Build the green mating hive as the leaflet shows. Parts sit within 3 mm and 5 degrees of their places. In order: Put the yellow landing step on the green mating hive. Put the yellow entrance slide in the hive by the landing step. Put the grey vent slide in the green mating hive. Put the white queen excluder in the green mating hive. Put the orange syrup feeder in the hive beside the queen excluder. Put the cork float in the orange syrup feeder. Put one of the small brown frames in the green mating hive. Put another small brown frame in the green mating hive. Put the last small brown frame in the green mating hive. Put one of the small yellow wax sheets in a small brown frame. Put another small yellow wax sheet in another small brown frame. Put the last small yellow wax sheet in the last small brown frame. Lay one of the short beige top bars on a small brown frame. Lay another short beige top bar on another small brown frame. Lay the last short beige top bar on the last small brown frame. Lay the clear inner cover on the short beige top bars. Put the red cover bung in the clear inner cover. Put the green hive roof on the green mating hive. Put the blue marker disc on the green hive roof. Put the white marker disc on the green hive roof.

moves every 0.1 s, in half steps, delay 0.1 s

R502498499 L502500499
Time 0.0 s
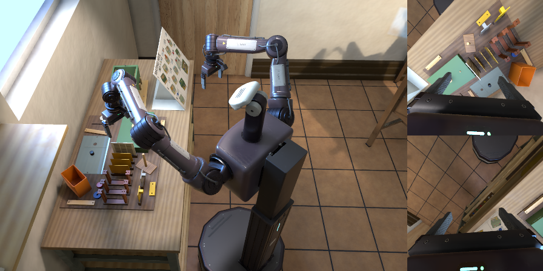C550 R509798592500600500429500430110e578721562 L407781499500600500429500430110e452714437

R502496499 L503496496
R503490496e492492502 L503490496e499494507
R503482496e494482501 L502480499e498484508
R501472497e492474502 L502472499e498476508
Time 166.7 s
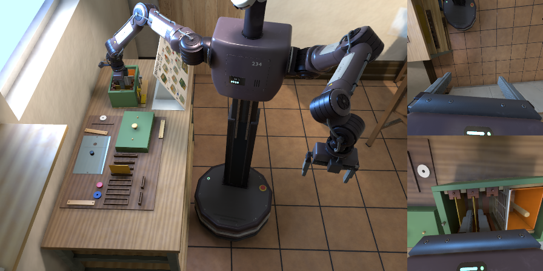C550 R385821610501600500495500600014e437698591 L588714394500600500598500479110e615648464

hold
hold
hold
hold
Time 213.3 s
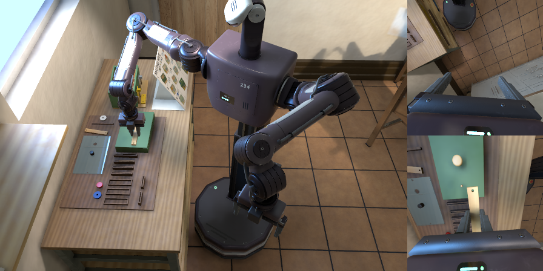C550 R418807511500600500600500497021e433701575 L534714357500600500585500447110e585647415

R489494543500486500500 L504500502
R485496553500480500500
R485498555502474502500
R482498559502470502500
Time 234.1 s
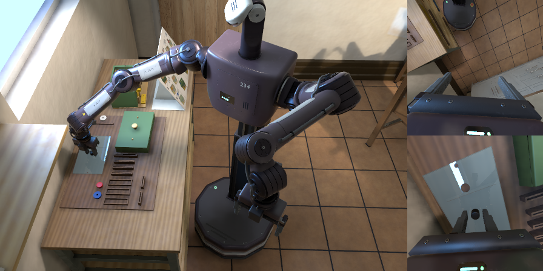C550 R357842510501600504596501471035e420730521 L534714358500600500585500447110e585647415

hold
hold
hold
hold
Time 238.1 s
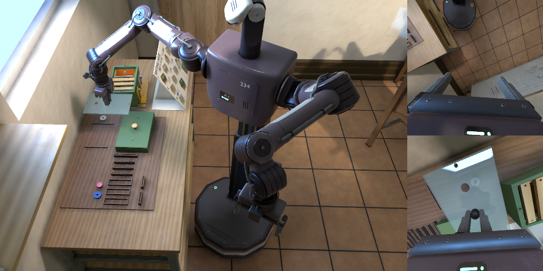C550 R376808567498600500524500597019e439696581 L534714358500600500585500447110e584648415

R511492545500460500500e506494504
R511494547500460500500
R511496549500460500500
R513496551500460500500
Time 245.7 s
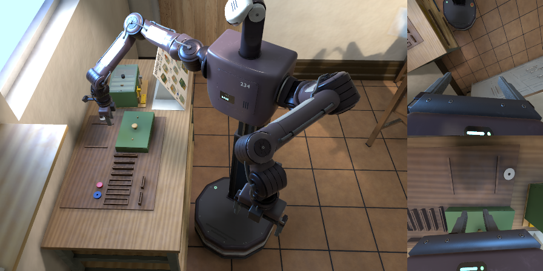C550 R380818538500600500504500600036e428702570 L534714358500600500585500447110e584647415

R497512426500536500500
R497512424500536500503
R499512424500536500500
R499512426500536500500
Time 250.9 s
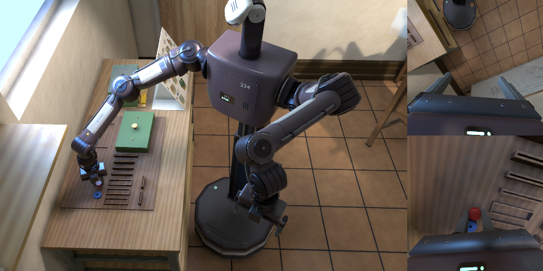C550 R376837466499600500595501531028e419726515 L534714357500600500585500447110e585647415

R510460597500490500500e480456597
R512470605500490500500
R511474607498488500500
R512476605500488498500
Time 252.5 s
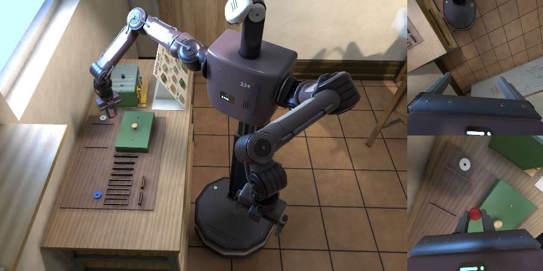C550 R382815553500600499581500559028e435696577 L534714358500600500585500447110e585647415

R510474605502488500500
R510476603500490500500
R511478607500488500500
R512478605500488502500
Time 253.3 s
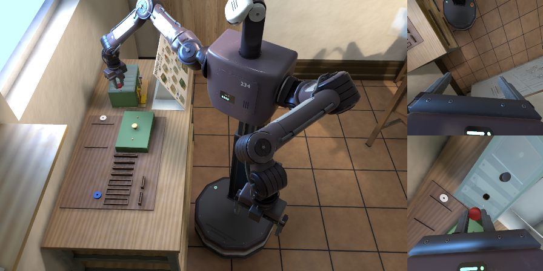C550 R386805599500600500569500572028e443686583 L535714358500600500585500447110e584648415

R506494536502496500500
R505496520
R503496510
hold
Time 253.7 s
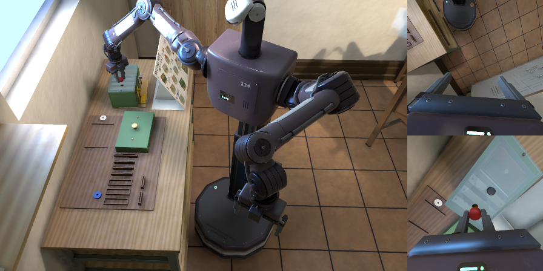C550 R386804606500600500567500574028e443686583 L534714358500600500585500447110e584648415

hold
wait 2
R502500498
hold
hold
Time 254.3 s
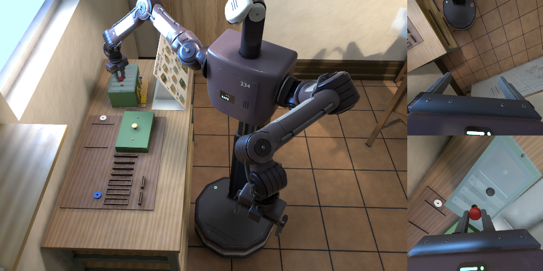C550 R386805606500600500567500574028e443686583 L534714358500600500585500447110e584648415

R502498500
hold
R502500500
R504510500
R504520498
R502522498
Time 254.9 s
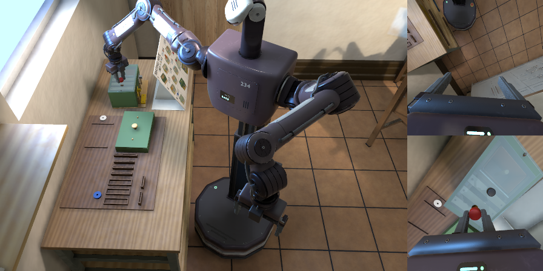C550 R386806606500600500567500574028e443687583 L534714358500600500585500447110e584648415

R502522498500502500500e494522500
R502518500
R504516500
R504512502
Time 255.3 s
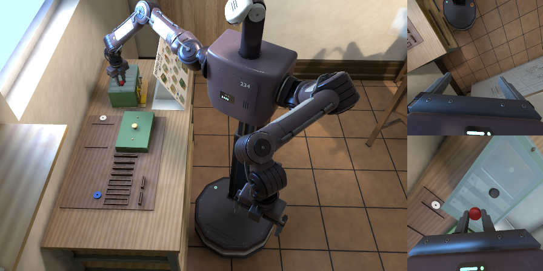C550 R386811606500600500568500573028e441691583 L534714358500600500585500447110e584648415

R502510500
R502510500
R504512500
R502514500
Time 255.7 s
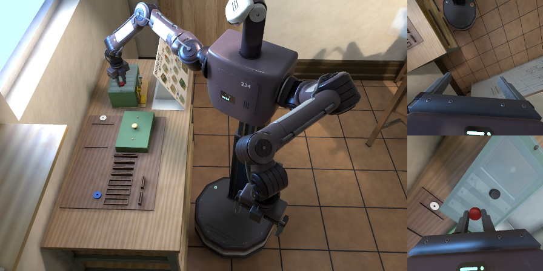C550 R386813606500600500568500573028e440692582 L535714358500600500585500447110e584648415

R502518500
hold
hold
R502512500
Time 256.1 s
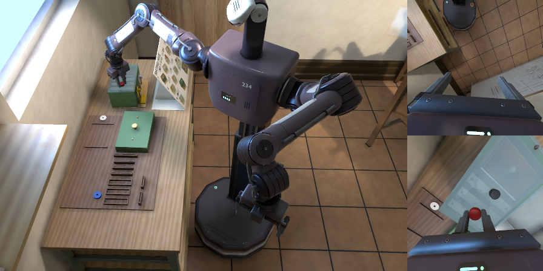C550 R386813606499600500568500573028e440693582 L535715357500600500585500447110e584648415

R502508500
R502504500
R502500500
hold
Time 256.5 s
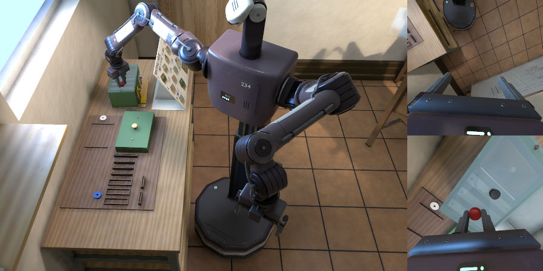C550 R386813606500600500568500573028e440692582 L534714358500600500585500447110e584648415

hold
hold
R504498500
hold
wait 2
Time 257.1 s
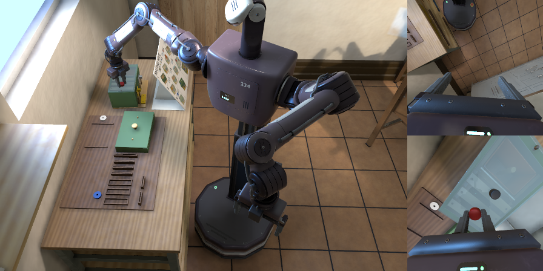C550 R386813606500600500568500573028e441692582 L534714358500600500585500447110e584648415

R504498500500500500512
hold
hold
hold
hold
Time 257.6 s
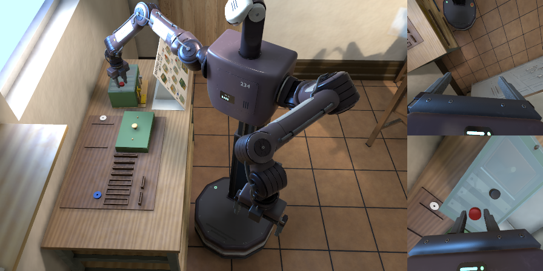C550 R386813606500600500568500573040e441692582 L534714358500600500585500447110e584648415

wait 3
R502478500
R504458496
R511456479500492500500
R521470455498484500500
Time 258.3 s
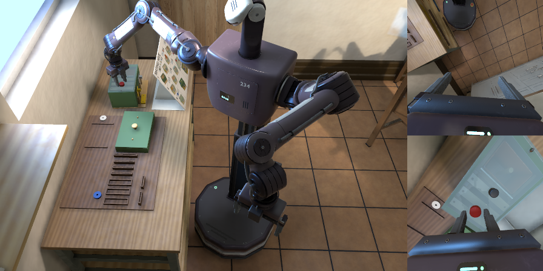C550 R386809605500600500568500573040e442689583 L534714358500600500585500447110e584648415

R528494432498478500500
R533514414500472500503
R536524406500470500500
R538526408500470500504
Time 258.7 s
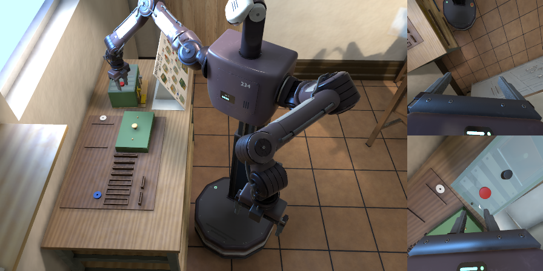C550 R391807591500600500555500584040e445683584 L535714358500600500585500447110e584648415

R538524408500470500500e494506498
R538524408500470500500
R538524410498470500500
R536524410498470500500
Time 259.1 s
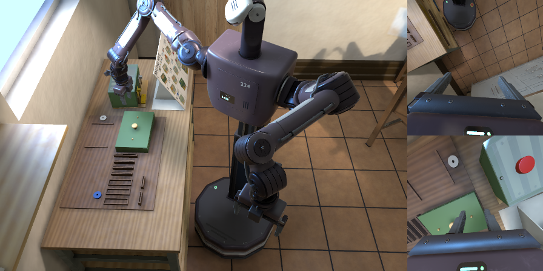C550 R400813568500600500532500595044e443684582 L534714358500600500585500447110e584648415

R531522418500472500500
R531518428500476500503
R524514441500482500500
R519512457500486500500
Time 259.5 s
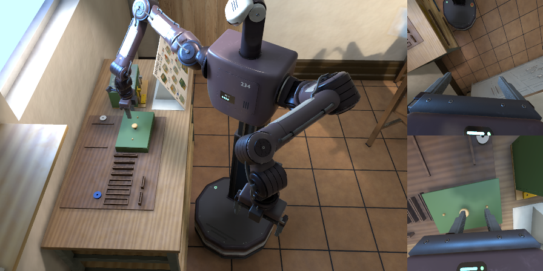C550 R405818553500600500514500599044e440686580 L534714358500600500585500447110e584648415

R514506471498490500500
R511504483498494500500
R506500492
hold
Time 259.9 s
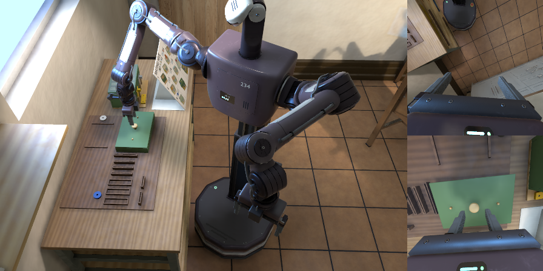C550 R408820545500600499506501600047e437689578 L534714358500600500585500447110e584647415

R502498500500500502500
hold
hold
R504498502
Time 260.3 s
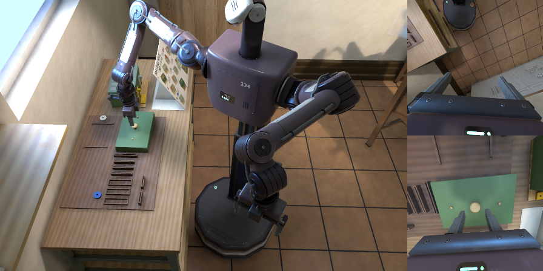C550 R408820545500600499506501600047e437689578 L534714358500600500585500447110e584647415

hold
hold
R504498502
hold
R502498502
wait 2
R504518500500498500500
R504538498
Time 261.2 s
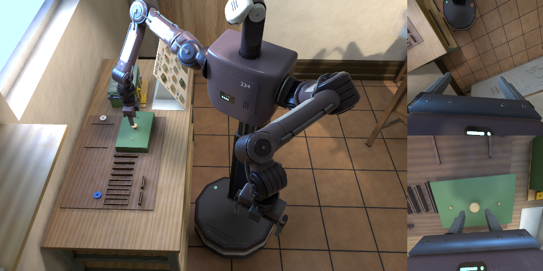C550 R408820545500600499506501600047e437688578 L534714358500600500585500447110e584647415

R502542498
R502538500
R502534500
R504530502
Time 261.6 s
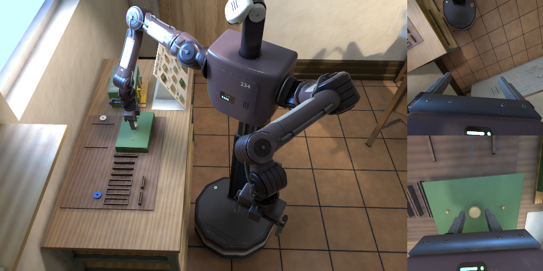C550 R408829545500600499505501600047e433693575 L534714358500600500585500447110e584647415

R504516500
hold
hold
R502498502500500500474
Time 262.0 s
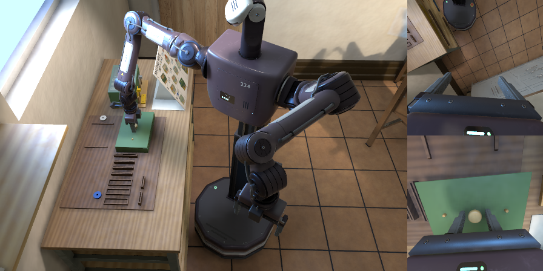C550 R408833545500600500505501600047e431696573 L534714358500600500585500447110e584647415

hold
hold
hold
hold
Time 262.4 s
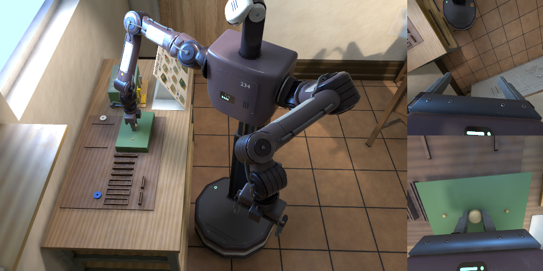C550 R408833545500600499505501600029e431696572 L534714358500600500585500447110e584647415

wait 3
R504474500
R504448502e526476528
R497422510
R497404520500500500500
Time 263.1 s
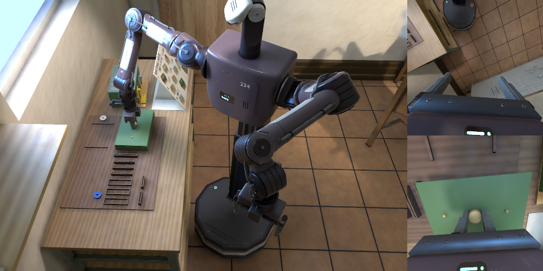C550 R408826545500600500505500600029e436691578 L534714358500600500585500447110e585647415

R496394530
R494398536500498500500
R487408549
R482422565500498500500
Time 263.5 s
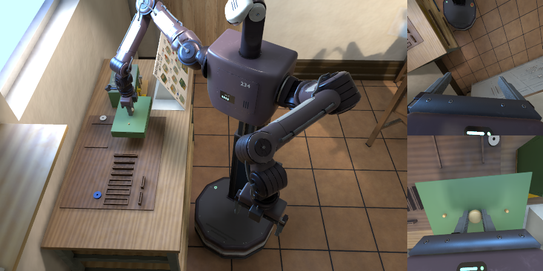C550 R407806551500600500504500600029e446681583 L535714358500600500585500447110e585647415

R477448585500498500500e535474510
R472472598500498500500
R471488604500498500500
R471494604502498502500
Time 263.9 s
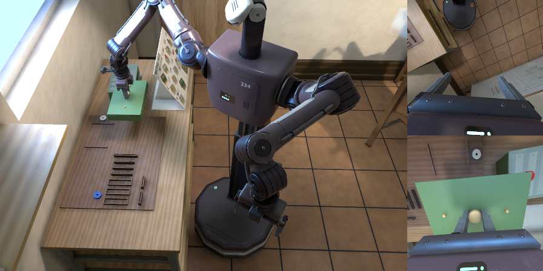C550 R401795568500600499502501600029e454674586 L534714358500600500585500447110e584648415

R471496604502498502500
R471494604502496500500
R471494604
R474496603500498502500
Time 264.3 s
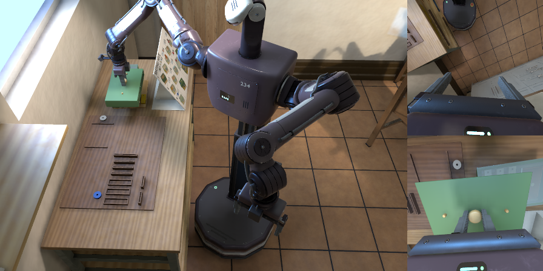C550 R394794592500600500500500600029e452674585 L534714358500600500585500447110e584648415

R476496595500498502500
R477494585502498500500
R482494571502498500500
R487496555502498502500
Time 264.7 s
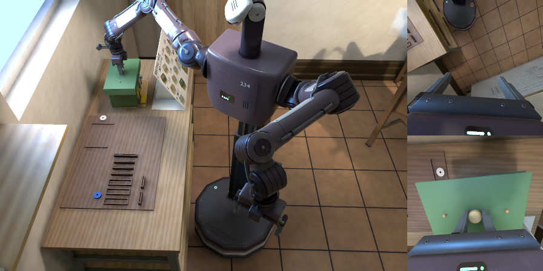C550 R387794614500600499498501600029e445681583 L534714358500600500585500447110e584648415

R494496536
R497494522
hold
hold
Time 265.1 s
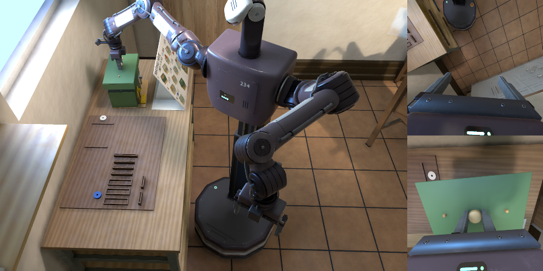C550 R385794621500600500497500600029e443684582 L534714358500600500584500447110e584648415

R504498500
hold
R504498500
R504510500500498500500
R504522500
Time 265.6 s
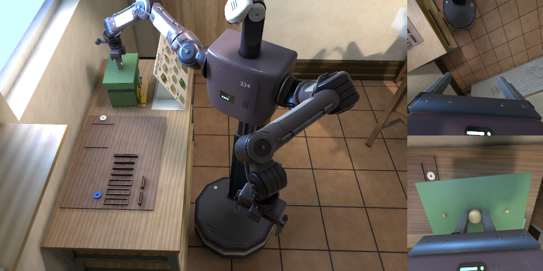C550 R385795621500600500497500600029e443685582 L534714358500600500585500447110e584648415

R502526500
R502522502
R502518500
R504514500
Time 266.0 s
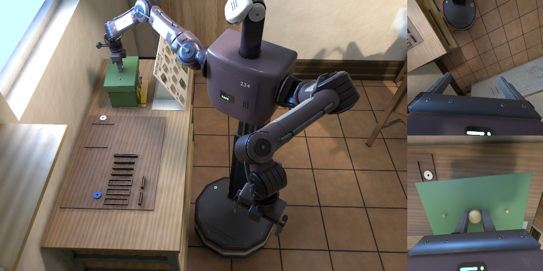C550 R385800621500600500496500600029e441688582 L534714358500600500585500447110e584648415

R504514500
R504512502
R504506500
hold
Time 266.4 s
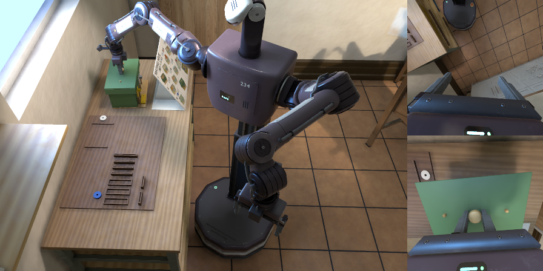C550 R385804622500600500496500600029e440691582 L534714358500600500585500447110e584648415

R502498500500500500500
hold
hold
hold
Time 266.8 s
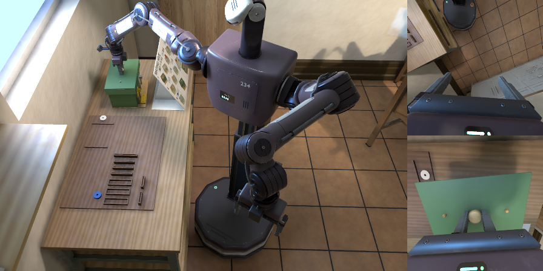C550 R385804622500600500496500600029e440691582 L534714358500600500585500447110e584648415

hold
R504498500500500500513
hold
hold
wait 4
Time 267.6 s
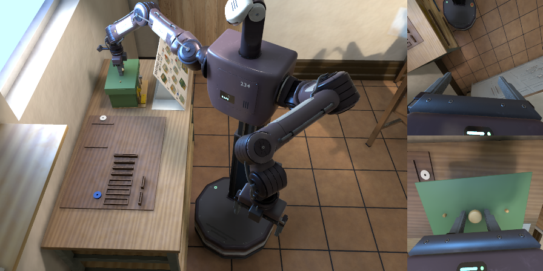C550 R385804622500600500496500600042e440691582 L534714358500600500585500447110e584648415

hold
R502482500
R502464500e510484505
R504456500
R504460500
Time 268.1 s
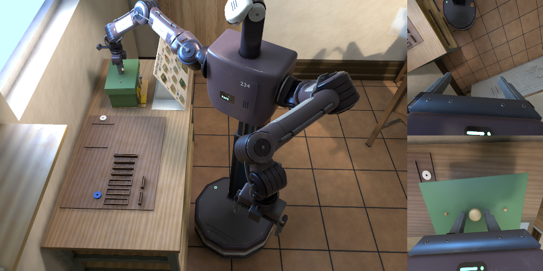C550 R385800621500600500496500600042e442688583 L534714358500600500584500447110e584648415

R504470502
R504482500
hold
hold
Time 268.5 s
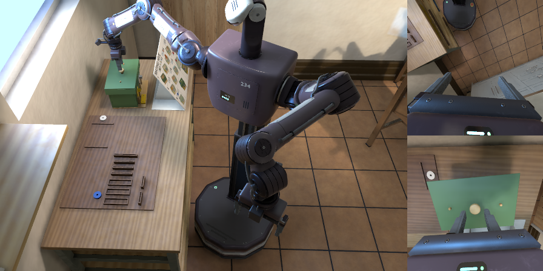C550 R385794621500600500496500600042e443685583 L535714358500600500585500447110e584648415

hold
hold
B500500501
B502503509
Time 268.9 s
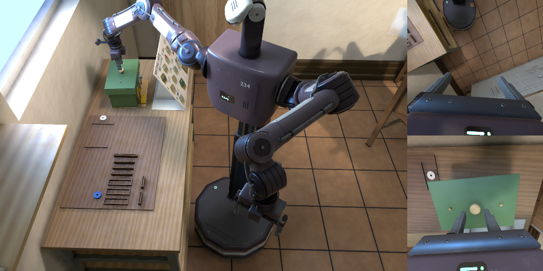C550 R385794622500600500496500600042e443685583 L534714358500600500585500447110e584648415

B507508525
B511514542
B514519555
B516522562
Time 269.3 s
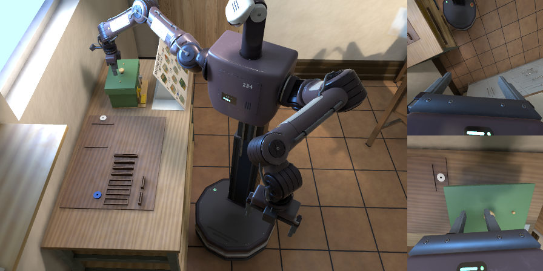C550 R379795607500600499489501599042e440685572 L546714355501600500588499453110e592648414

B517523566
B516522564
B513519556
B510514544
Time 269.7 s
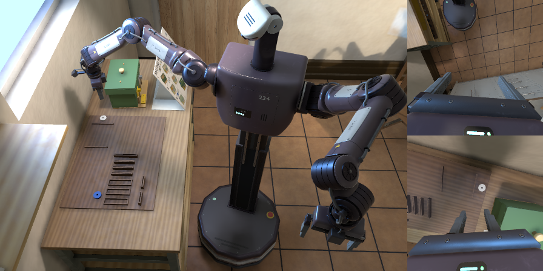C550 R369794560500600500470500595042e435685539 L583715344500600501596500471110e615648414

B507509529
B503504512
hold
hold
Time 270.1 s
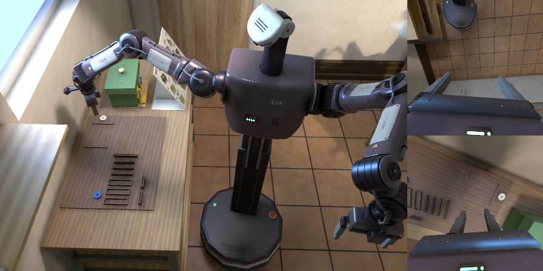C550 R368794538500600500461500592042e435686522 L601714345500600500598500480110e627647416

hold
hold
hold
hold
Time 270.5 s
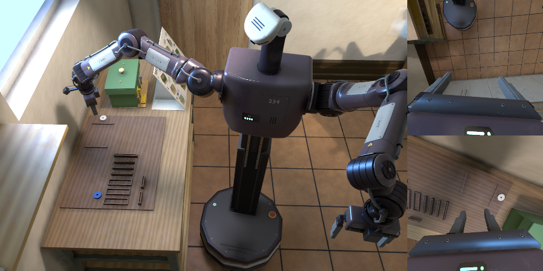C550 R366795539500600500462500592042e435685523 L599714345500600500598500479110e626648415

hold
hold
hold
R504500477500502500500
